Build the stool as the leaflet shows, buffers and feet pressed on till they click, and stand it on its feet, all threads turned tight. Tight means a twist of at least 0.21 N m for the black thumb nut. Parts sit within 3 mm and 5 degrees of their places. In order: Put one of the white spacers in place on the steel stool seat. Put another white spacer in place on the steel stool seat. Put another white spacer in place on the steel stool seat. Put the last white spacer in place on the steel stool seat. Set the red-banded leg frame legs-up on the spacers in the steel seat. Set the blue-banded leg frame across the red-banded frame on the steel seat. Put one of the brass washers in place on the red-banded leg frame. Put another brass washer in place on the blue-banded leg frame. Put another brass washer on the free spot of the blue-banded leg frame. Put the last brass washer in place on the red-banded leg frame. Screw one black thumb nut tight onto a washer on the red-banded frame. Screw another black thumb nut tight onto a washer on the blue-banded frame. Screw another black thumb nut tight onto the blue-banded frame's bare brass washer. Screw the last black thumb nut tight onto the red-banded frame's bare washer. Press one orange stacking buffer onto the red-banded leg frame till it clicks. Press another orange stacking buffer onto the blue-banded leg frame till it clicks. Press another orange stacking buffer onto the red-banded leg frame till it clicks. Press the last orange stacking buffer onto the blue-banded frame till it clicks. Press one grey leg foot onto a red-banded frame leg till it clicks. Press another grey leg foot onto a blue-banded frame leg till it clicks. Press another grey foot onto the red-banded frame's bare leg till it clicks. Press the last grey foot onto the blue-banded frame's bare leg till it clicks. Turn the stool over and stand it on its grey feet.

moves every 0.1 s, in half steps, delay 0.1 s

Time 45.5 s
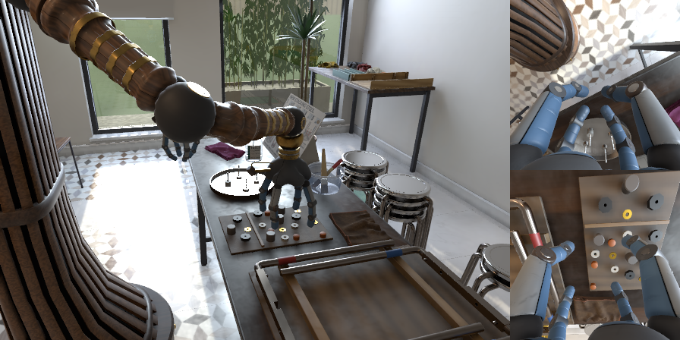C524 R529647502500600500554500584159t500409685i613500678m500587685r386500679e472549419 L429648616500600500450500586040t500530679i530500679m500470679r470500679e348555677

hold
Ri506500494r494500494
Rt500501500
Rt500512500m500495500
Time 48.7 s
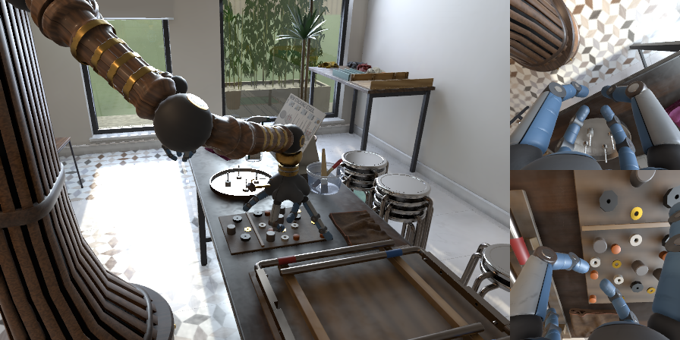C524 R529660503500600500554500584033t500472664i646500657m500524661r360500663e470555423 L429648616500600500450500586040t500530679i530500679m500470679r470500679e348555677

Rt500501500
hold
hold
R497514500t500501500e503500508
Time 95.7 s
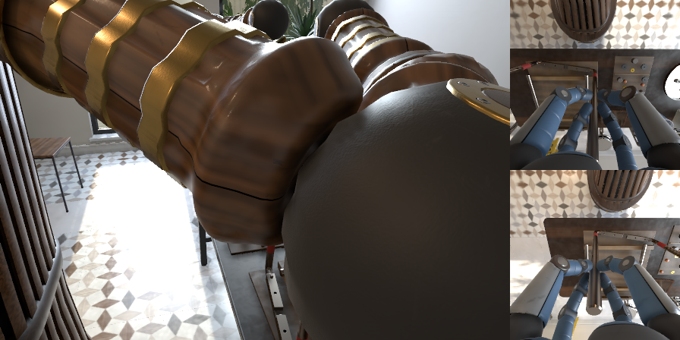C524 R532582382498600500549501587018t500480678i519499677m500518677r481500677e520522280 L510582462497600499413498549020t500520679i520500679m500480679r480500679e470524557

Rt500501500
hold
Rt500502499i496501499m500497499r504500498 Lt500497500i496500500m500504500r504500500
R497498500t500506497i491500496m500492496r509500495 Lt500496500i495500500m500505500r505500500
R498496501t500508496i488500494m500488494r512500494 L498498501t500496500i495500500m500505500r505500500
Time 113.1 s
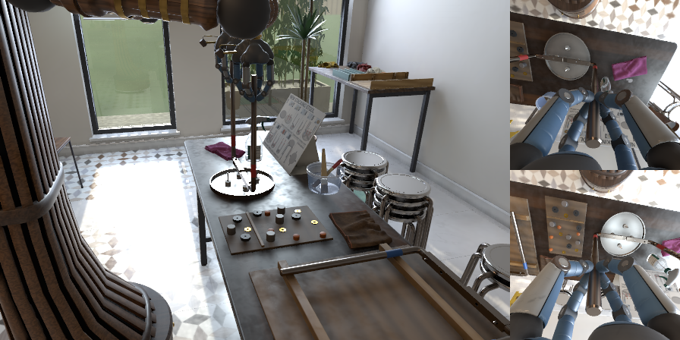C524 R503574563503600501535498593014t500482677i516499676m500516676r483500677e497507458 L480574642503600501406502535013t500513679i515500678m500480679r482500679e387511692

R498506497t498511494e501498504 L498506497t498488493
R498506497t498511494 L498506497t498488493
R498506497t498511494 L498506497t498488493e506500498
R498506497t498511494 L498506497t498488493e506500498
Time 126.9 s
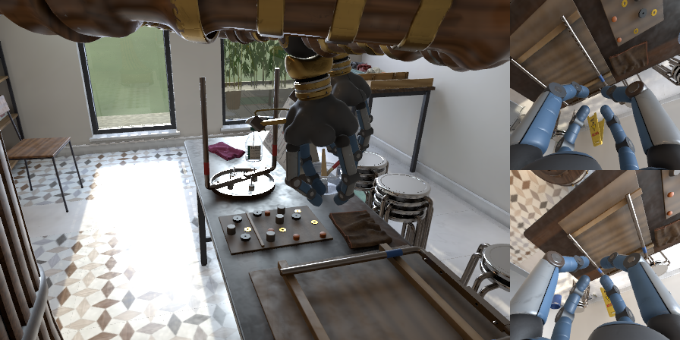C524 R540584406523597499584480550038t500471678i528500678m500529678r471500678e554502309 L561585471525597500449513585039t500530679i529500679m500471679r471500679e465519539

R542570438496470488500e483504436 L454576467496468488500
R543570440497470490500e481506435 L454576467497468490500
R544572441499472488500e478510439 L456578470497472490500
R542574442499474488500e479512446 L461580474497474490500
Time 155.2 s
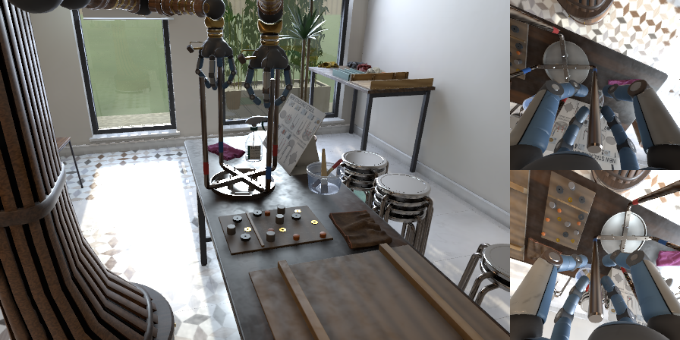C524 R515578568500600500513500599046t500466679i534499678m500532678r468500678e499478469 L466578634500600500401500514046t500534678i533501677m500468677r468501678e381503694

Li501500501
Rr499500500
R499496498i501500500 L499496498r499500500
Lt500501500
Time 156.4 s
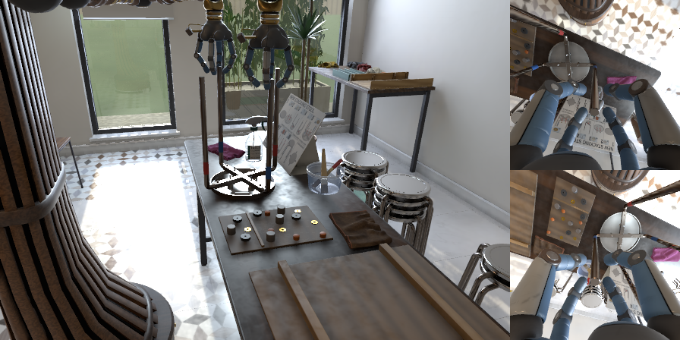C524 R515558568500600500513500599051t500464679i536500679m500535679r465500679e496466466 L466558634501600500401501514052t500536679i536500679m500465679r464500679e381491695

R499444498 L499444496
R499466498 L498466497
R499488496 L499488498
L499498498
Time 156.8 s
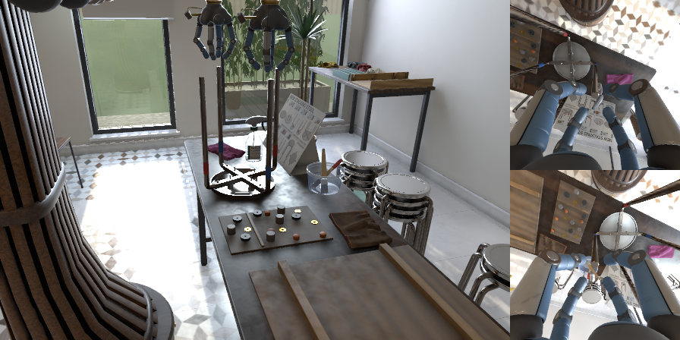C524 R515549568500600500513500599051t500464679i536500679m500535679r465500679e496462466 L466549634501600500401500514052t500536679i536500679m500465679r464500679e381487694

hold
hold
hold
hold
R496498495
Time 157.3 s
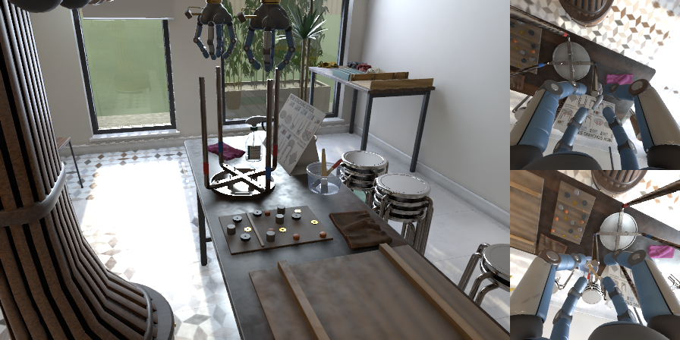C524 R515549568500600500513500599051t500464679i536500679m500535679r465500679e496462466 L466549634500600500401500514052t500536679i536500679m500465679r464500679e381487694

L498500497
hold
L498498497
hold
Rt500498501i503500501m500503501r496500501
Rt500483505i521500506m500517504r476500506
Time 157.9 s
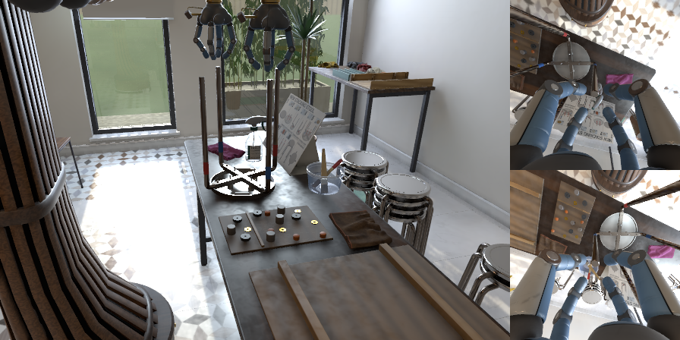C524 R515549568500600500513500599051t500464679i536500679m500535679r465500679e495462466 L466549634500600500401500514052t500536679i536500679m500465679r464500679e381487694

Rt500457507i558500505m500543506r441500505
Rt500442502i582500492m500561501r418500492
Rt500448495i583500474m500556495r419500475 L498498497
Rt500468493r448500475
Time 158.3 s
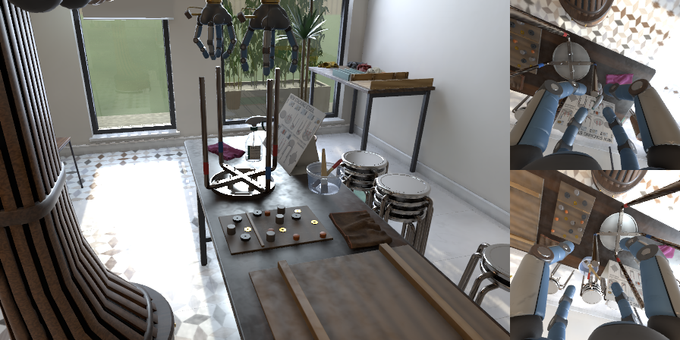C524 R515549568500600500513500599155t500412685i606500681m500586685r394500681e495462466 L466549634500600500401500514052t500536679i536500679m500465679r464500679e381487694

hold
Ri510500492r490500491
hold
hold
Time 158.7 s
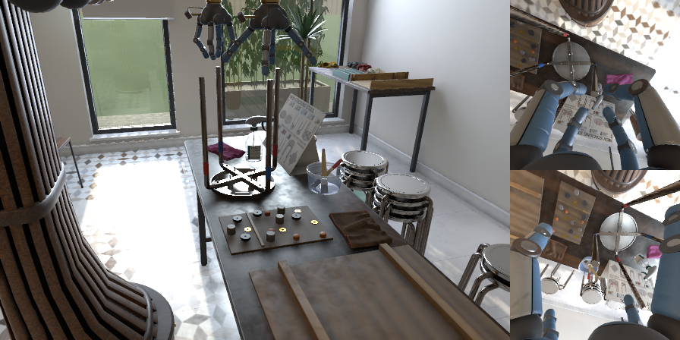C524 R515549568500600500513500599195t500390679i645500658m500609679r356500659e495462466 L466549634500600500401500514052t500536679i536500679m500465679r464500679e381487695

R500480483500492500500t500508500m500496500r498500499 L483502507500504500500
R505462462500480500500t500513500m500490500 L464506521500512500500e460506509
R511462433500466500500t500512500m500489500e492488444 L440510533500520500500e433510513
R516472410500454500500t500508500m500489500e491496425 L423518540500528500500e413520513
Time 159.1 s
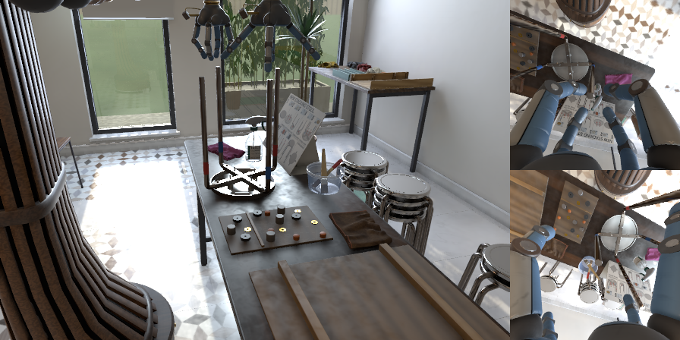C524 R517544563500600500502500600182t500400679i646500657m500602679r353500657e494459458 L461550638500600500402500520052t500536679i536500679m500465679r464500679e371488696

R518486398500446500500t500505500m500489500e489510417 L422538539500532500500
R521506399500444500500t500504500m500489500e490526418 L432558532500532500500
R522536408500446500500t500505500m500489500e493538429 L447576519501528502500
R519564420498448501500t500507500m500489500e496546444 L461588508501526502500
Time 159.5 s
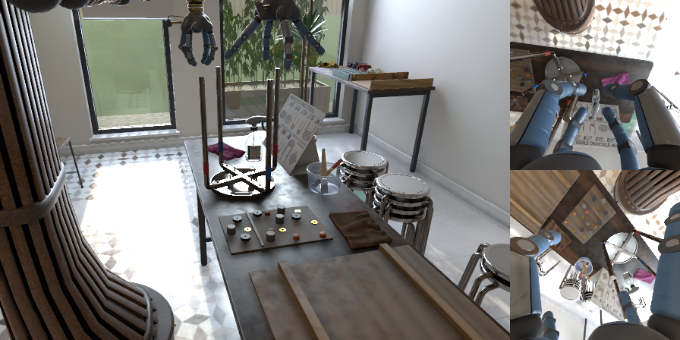C524 R520542543501600501466500594163t500407679i646500657m500589679r354500657e492461442 L446558646501600500409501540052t500536679i536500679m500465679r464500679e355495698

R515582435498454501500t500508500m500489500e499556454 L474594499501522502500
R511590447500460500500t500508500m500489500e501556467 L481596491500518500500
R507596458499464498500t500508500m500489500e502558476 L484596482502518499500
R503600466499468498500t500508500m500489500e504560485 L482596476502518499500
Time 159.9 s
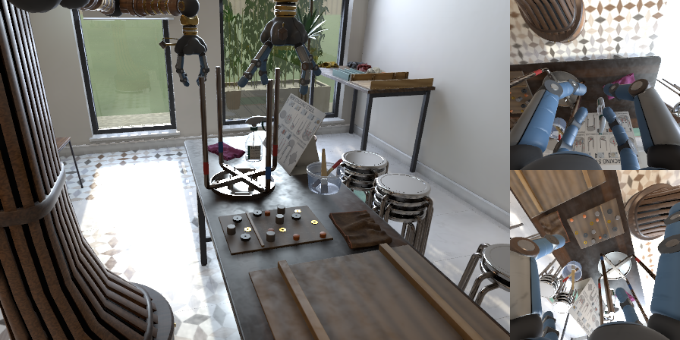C524 R525562528500600500432499573137t500418679i646500657m500574679r354500657e491476429 L439583646500600499418501557052t500536679i536500679m500465679r464500679e347510696

R502602472500472500500t500508500m500488500e503564488 L482594471502516499500
R503602473502474499500t500508500m500488500e504562495 L483594470500516500500
R502604476500476497500t500508500m500488500e503562498 L483592466500518500500
R502604479499478498500t500511500m500487500e504562502 L482590461502516499500
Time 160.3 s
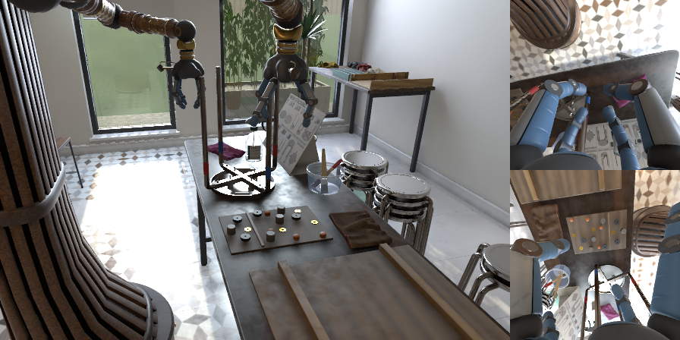C524 R526585522500600500417499556112t500428679i646500657m500560679r354500657e491489427 L436605640500600499427500568052t500536679i536500679m500465679r464500679e348521694

R502604482500480500500t500512500m500487499e501560504 L480588458502516499500e511532495
R500604483502482499500t500512500m500487494e501562504 L481588457500518500500e517550486
R501602484500484497500t500513500m500487489e499560508 L480586455500516500500e516558481
R499606486500486497500t500513499m500489487e499566513 L478588452500516500500
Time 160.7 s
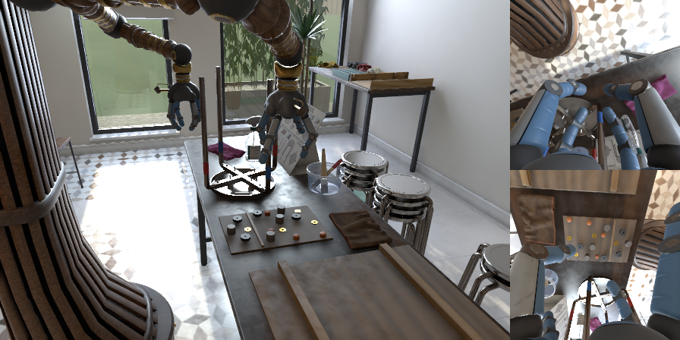C524 R527610518499600500409499542081t500443679i646500658m500543675r354500657e491503427 L432626631500600500437500577052t500536679i536500679m500465679r464500679e350532690

R502604489502488499500t500513494m500489490e498562514 L479580454500516500500
R500604490500488500500t500513489m500489494e497564520 L480576455500514500500
R500604490499490498500t500510488m500491498e495568523 L485558462499512498500
R500604493500494497500t500512490e493566525 L489540474502508499500
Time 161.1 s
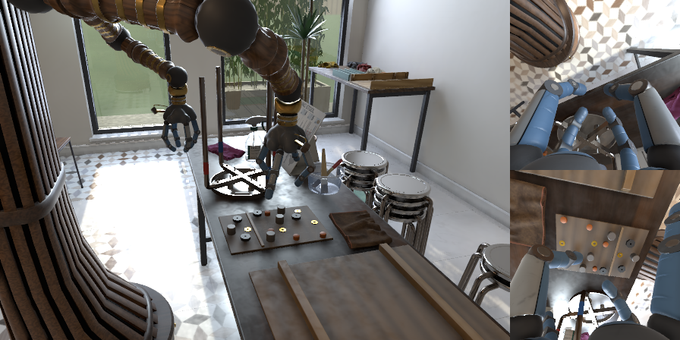C524 R527630516499600500406499534052t500459673i646500658m500531664r354500657e491513430 L428642622500600500445500583052t500536679i536500679m500465679r464500679e353540687

R498602494500496497500t500510495e493564527 L492520486502504499500
R498594497e491560529
R499574498t500504499e491550526
R499552498502500499500t500497501m500495497r501500501e494536519
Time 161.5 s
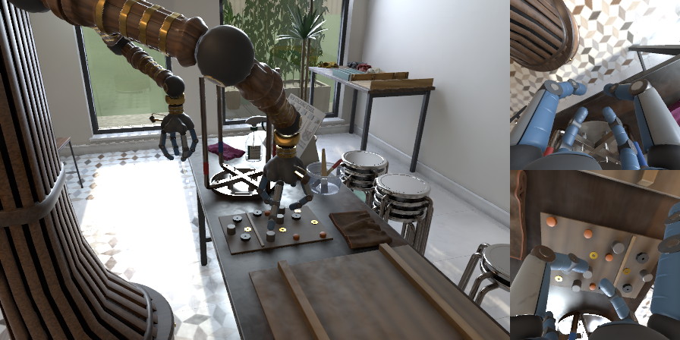C524 R527654515499600500405499530034t500472664i646500658m500525663r354500657e489527435 L427648618501600500448500586052t500536679i536500679m500465679r464500679e355543686

R498526497t500504496i497500503m500482488r503500503e497518510
R499506498t500498499i500499500m500501500r500501500e499508506
Rt500503500i500500499r499500499
hold
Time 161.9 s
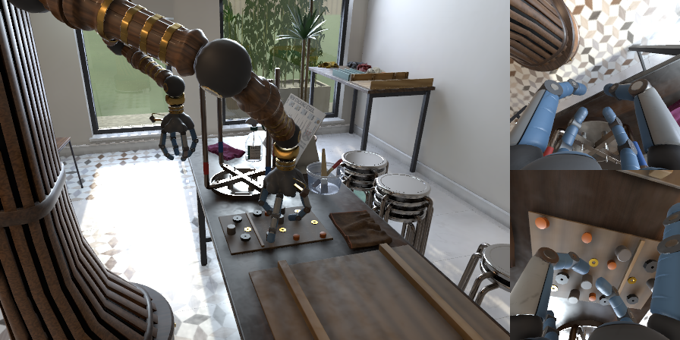C524 R527661515499600500405499530022t500474661i645500659m500515657r355500659e488532437 L427647619501600500448500586052t500536679i536500679m500465679r464500679e354543686

Ri501500499
hold
R498498501
L502500499
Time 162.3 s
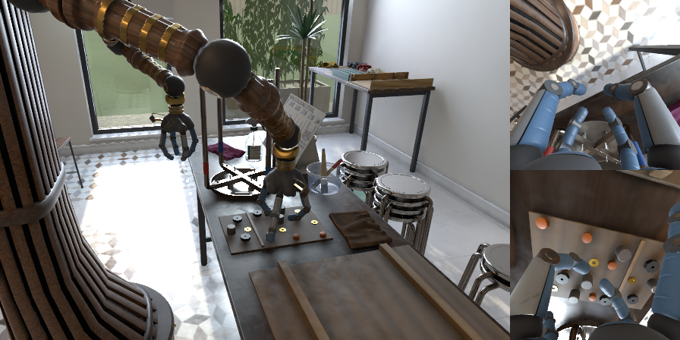C524 R527661515500600500405499530030t500475663i646500657m500525662r354500657e488532437 L427647619500600500448500586052t500536679i536500679m500465679r464500679e354543686

R500498500
hold
L497498500
hold
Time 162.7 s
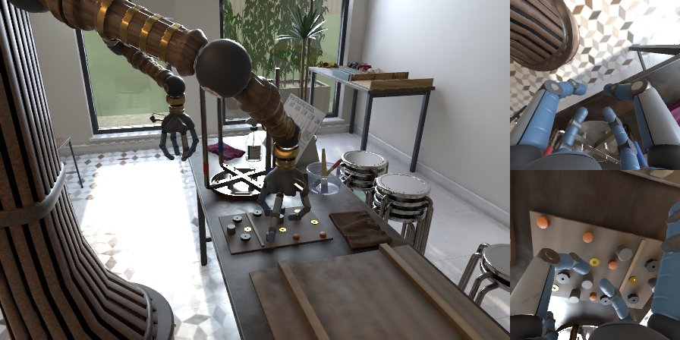C524 R528661516500600501405499530030t500475663i646500657m500525662r354500657e488532438 L427648619500600500448500586052t500536679i536500679m500465679r464500679e355543686

R497506500
R499520498
R499532498
R498534497
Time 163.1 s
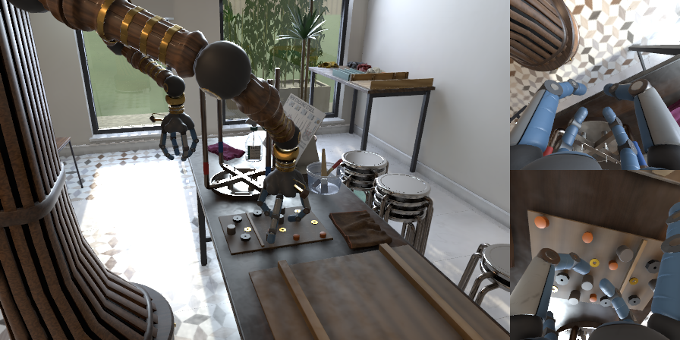C524 R528663516500600500405499530030t500475663i646500657m500525662r354500657e488534439 L427648619501600500448500586052t500536679i536500679m500465679r464500679e355543686

R498530497
R497526500
R499522498
R499514498
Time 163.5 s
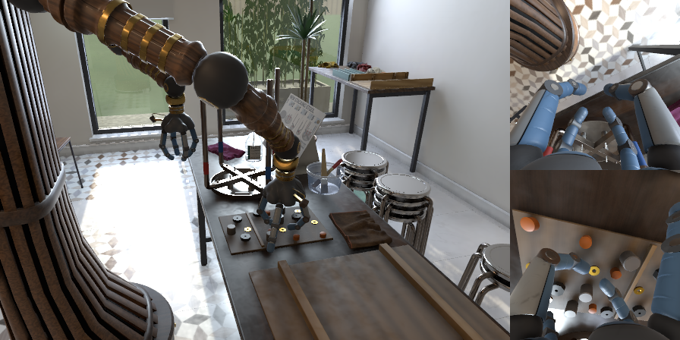C524 R527670515499600501405499530030t500475663i646500657m500525662r354500657e486539441 L427648619500600500448500586052t500536679i536500679m500465679r464500679e355543686

R499508498
hold
R497500500
hold
hold
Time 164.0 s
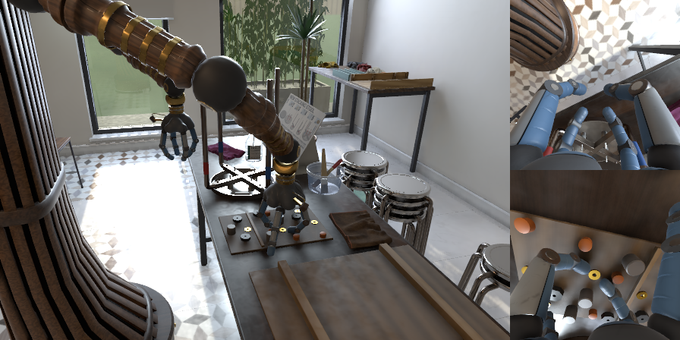C524 R528673515500600500405500530030t500475663i646500657m500525662r354500657e486540442 L427648619501600500448500586052t500536679i536500679m500465679r464500679e355543686

Rt500505500m500496500
R499502498
Rm500495500
R497500500t500504501m500496501
Rt500504501m500496501
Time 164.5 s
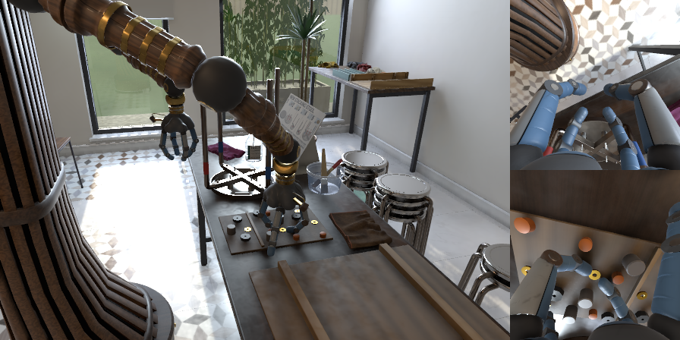C524 R528673515500600501405500530022t500480662i646500657m500521662r354500657e486540442 L427648619501600500448500586052t500536679i536500679m500465679r464500679e355543686

R499500498t500499500m499500500
Rt500502499i497500502m500496498r502500502
Rt500503498i493500506m500494497r506500506
R499498498i492500506r508500506
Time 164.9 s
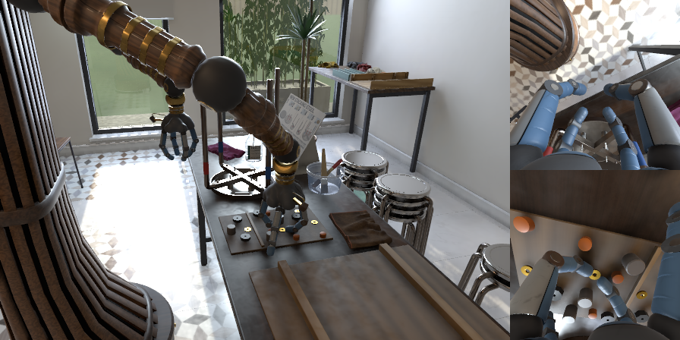C524 R528673516500600501405499530015t500483662i644500659m500517662r355500658e486540442 L427648619500600500448500586052t500536679i536500679m500465679r464500679e355543686

R499492498i492500506r508500506 L499498498
R499484498i492500506r508500506
R499478498t500503498i492500505m499496497r508500506e507484500
R498476497i492500505r508500505
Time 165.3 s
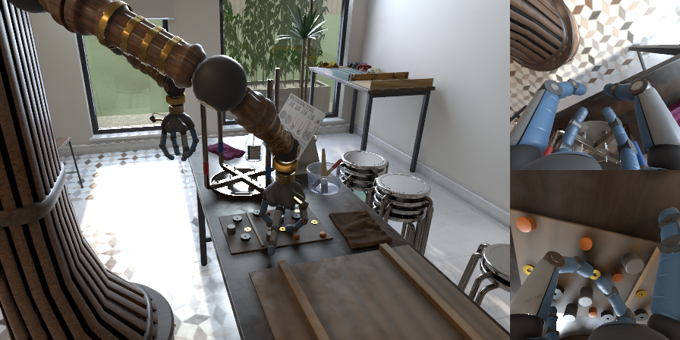C524 R527671516500600501405500530014t500483662i634500667m501517662r365500667e487538441 L427648619500600500448500586052t500536679i536500679m500465679r464500679e355543686

R499474498i492500505r508500505
R499476498i494500504r507500504
R499482498i494500504r507500504
R499486498
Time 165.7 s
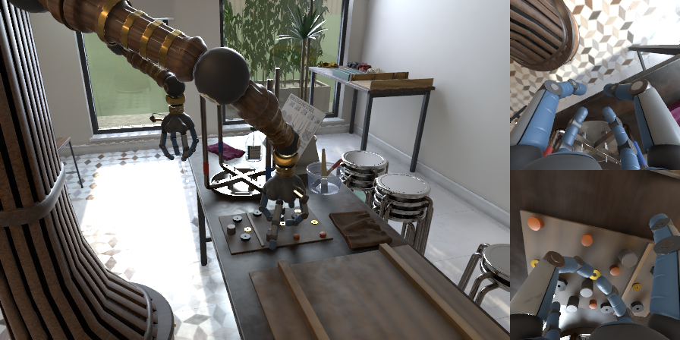C524 R527666515500600500405500530014t500483662i625500672m500517662r375500672e487535439 L427648619500600500448500586052t500536679i536500679m500465679r464500679e355543686

R499490498
hold
hold
R494478499
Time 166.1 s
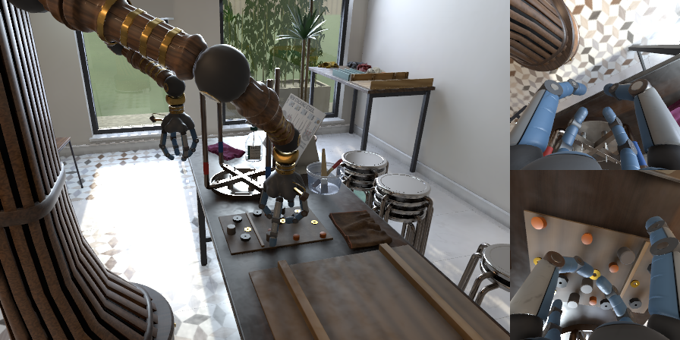C524 R527664516500600501405500530014t500483662i622500674m500517662r378500674e487535439 L427648619500600500448500586052t500536679i536500679m500465679r464500679e355543686

R487456499
R460446502500504500500e505464477
R430448506500508500500
R410460508500512500500
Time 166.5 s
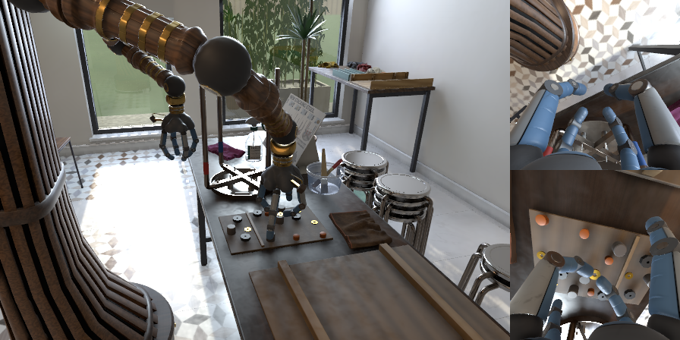C524 R523657516500600501405500531014t500483662i622500674m500517662r378500674e488529435 L427648619500600500448500586052t500536679i536500679m500465679r464500679e355543686

R397476515498512501500
R398486529498514501500
R405490546501516502500e501520522
R420494567501514502500e508524546
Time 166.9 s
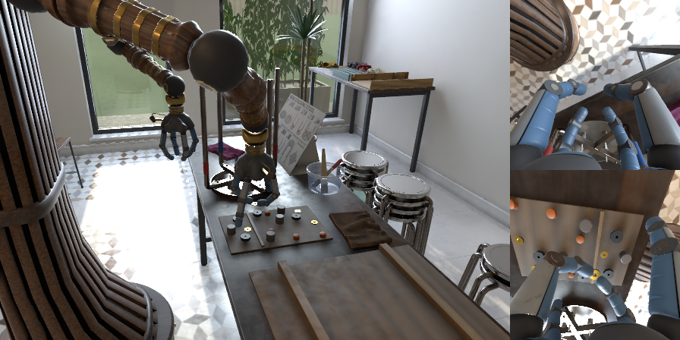C524 R500650521501600500409501542014t500483662i622500674m500517662r378500674e487529431 L427647619501600500448500586052t500536679i536500679m500465679r464500679e355543686

R436498583500514503500
R453500595498512501500
R469498601500510500500
R483498603e510522596
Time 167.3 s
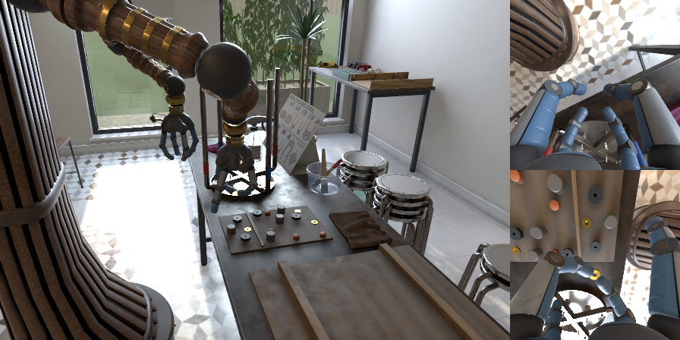C524 R487650541500600500414500551014t500483662i622500674m500517662r378500674e489537448 L427648619500600500448500586052t500536679i536500679m500465679r464500679e355543686

R494498605501504502500e508516600
R501498605502500499500e503512604
R500498603502494499500e499510602
R493498603502488499500e495508602
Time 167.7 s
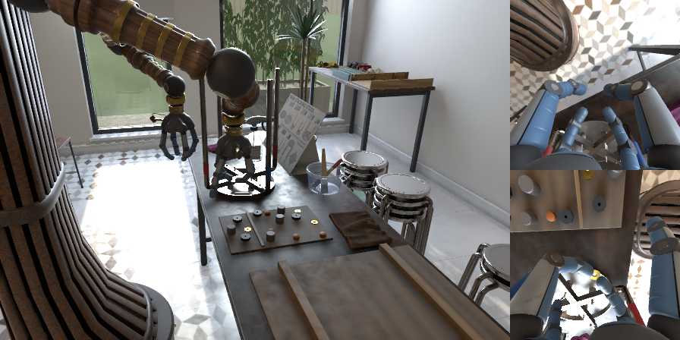C524 R486649562500600500415500553014t500483662i622500674m500517662r378500674e490539466 L427648619500600500448500586052t500536679i536500679m500465679r464500679e355543686

R483498603502482499500e490504603
R473498603503474498500e486500604
R468498599503472498500e479500601
R475498599502476499500e473500603
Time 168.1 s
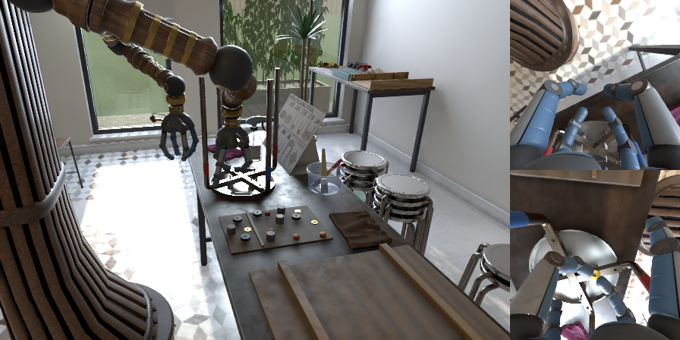C524 R483650586499600500409500541014t500483662i622500674m500517662r378500674e488540489 L427648619500600500448500586052t500536679i536500679m500465679r464500679e355543686

R493496596502482499500e469498601
R535498576502502499500e470500578
R575498552502524499500e475500558
R593502527503536498500e479504540
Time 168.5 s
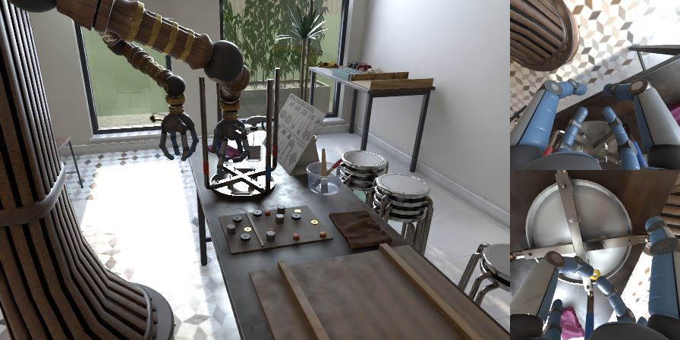C524 R483650607500600499405500531014t500483662i622500674m500517662r378500674e482539510 L427648619501600500448500586052t500536679i536500679m500465679r464500679e355543686

R595508508503540498500e482506530
R573518499502530499500
R545524497502518499500
R519516496503510498500
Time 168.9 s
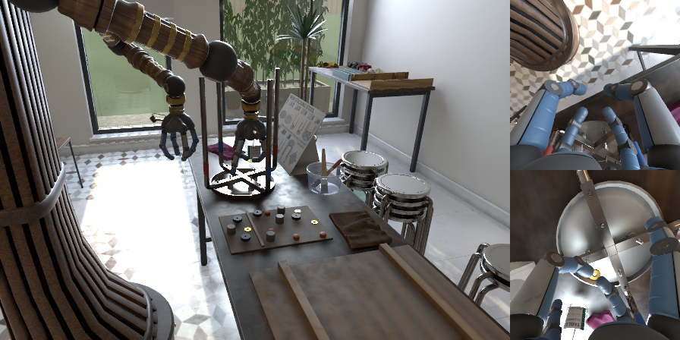C524 R501652611499600499416499554014t500483662i622500674m500517662r378500674e477540518 L427648619500600500448500586052t500536679i536500679m500465679r464500679e355543686

hold
R501498494500500497500
hold
R499500498
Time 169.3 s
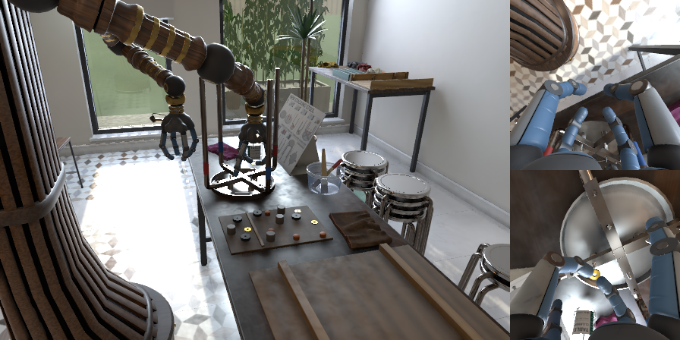C524 R504654611500600500418500557014t500483662i622500674m500517662r378500674e476541519 L427648619501600500448500586052t500536679i536500679m500465679r464500679e355543686

R497510500
R494518499
R496518498
R498514497
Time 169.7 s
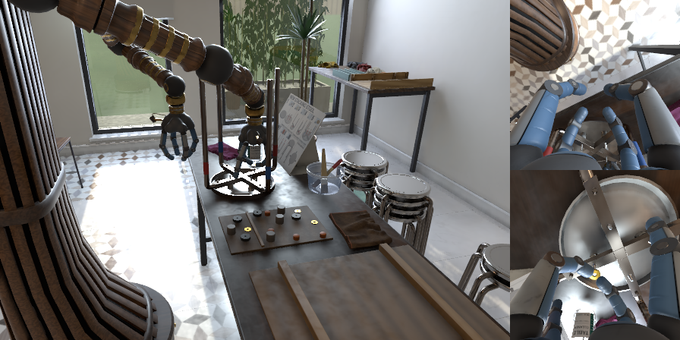C524 R504657611500600500418500558014t500483662i622500674m500517662r378500674e475543520 L427648619501600500448500586052t500536679i536500679m500465679r464500679e355543686

R498512497
R499512498
R498518497
R498522497t500500501i499500500m500494496
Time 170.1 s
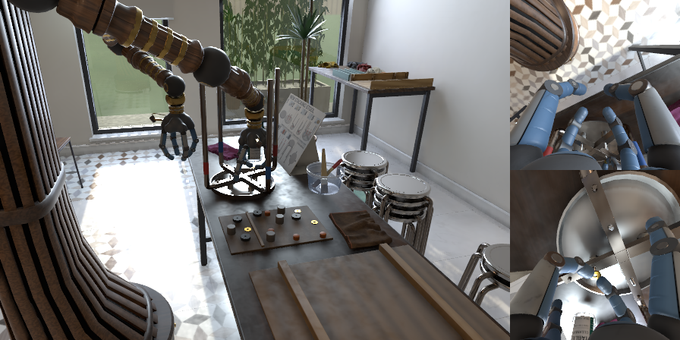C524 R504661611500600500418500558013t500485660i622500674m500517662r378500674e472545522 L427647619501600500448500586052t500536679i536500679m500465679r464500679e355543686

Rt500501500m500497498
R498500497t500501500m500499500
hold
hold
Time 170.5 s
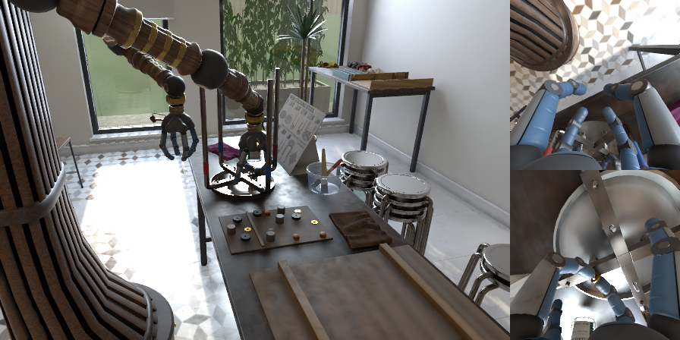C524 R504663611500600500418500557007t500486661i621500675m500513660r378500674e471546523 L427648619501600500448500586052t500536679i536500679m500465679r464500679e355543686

Rt500498502i518500489m500503503r484500490
Rt500498503
Rt500498502i521500485m500499503r479500485
R499498498m500496501
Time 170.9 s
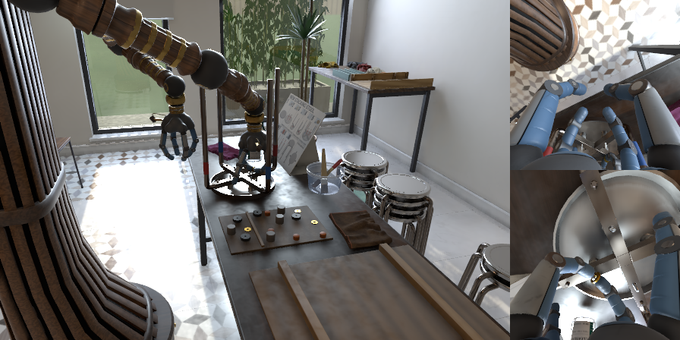C524 R504663611500600500418500557011t500484663i634500667m500515662r367500668e471546523 L427648619501600500448500586052t500536679i536500679m500465679r464500679e355543686

R500500497m500495500
Rm500495500
Rm501500500
Rt500502499i498500502m500498498r501500501
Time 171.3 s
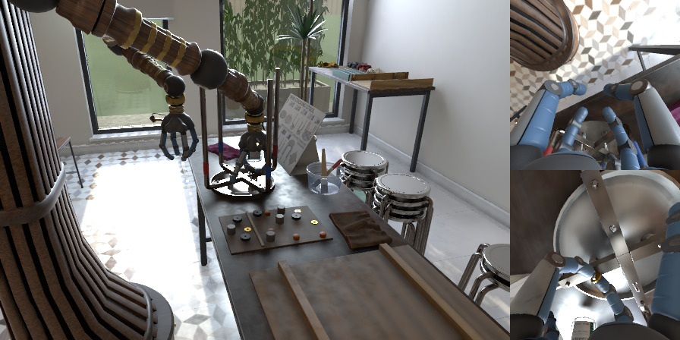C524 R504663612500600500418500557007t500484663i646500658m500510663r354500658e471546523 L427648619501600500448500586052t500536679i536500679m500465679r464500679e355543686

Rt500503498i493500506m500497497r505500504
Rr507500506
R498498497i493500506r507500506
Ri493500505r508500506
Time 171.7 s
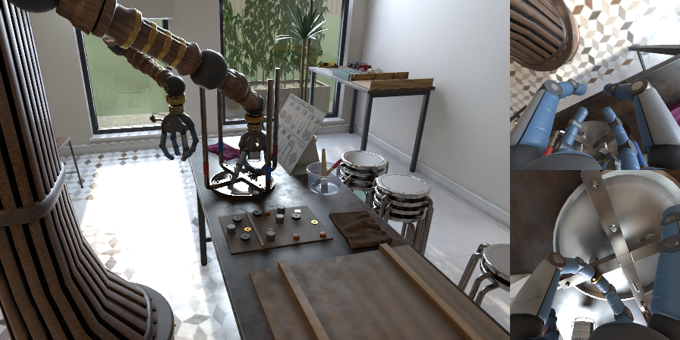C524 R504663612500600500418500557005t500486662i640500663m500510662r360500662e471546523 L427648619500600500448500586052t500536679i536500679m500465679r464500679e355543686

Rr505500504
hold
Ri495500503r502500501
Ri494500503r500501500
R498496494i494500503r500500499
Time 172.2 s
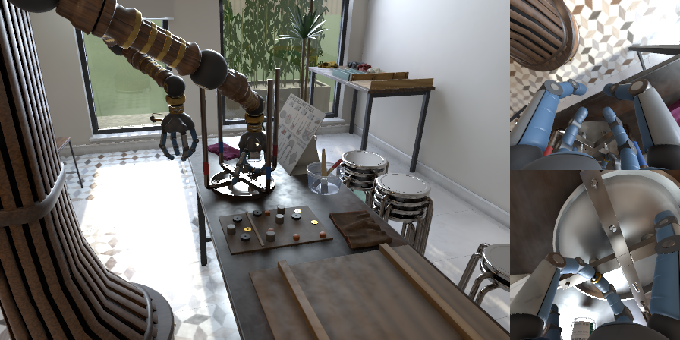C524 R504663612500600500418500557005t500486662i630500670m500510662r366500668e471546523 L427648619501600500448500586052t500536679i536500679m500465679r464500679e355543686

Ri497500502r502500501
Ri499500501
Rr506500503
Rr505500503
Rr504500503
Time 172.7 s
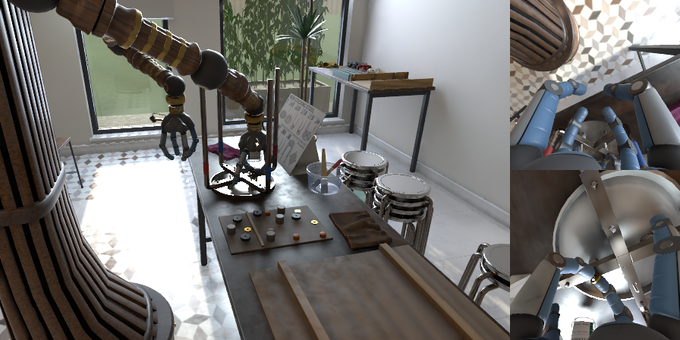C524 R504663611500600500418500557005t500486662i627500671m499510662r371500670e471546523 L427648619501600500448500586052t500536679i536500679m500465679r464500679e355543686

hold
hold
R498496497m501496498r501500500
R498494497t500501500r499500499
Rr500500499
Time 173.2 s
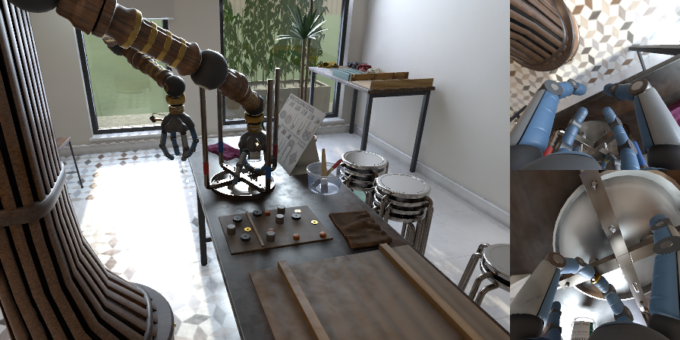C524 R504663611500600500418500557005t500486662i627500671m499510662r374500672e471546523 L427648619501600500448500586052t500536679i536500679m500465679r464500679e355543686

hold
Rm501496497r501500500
R498494497t500501499
R498490497
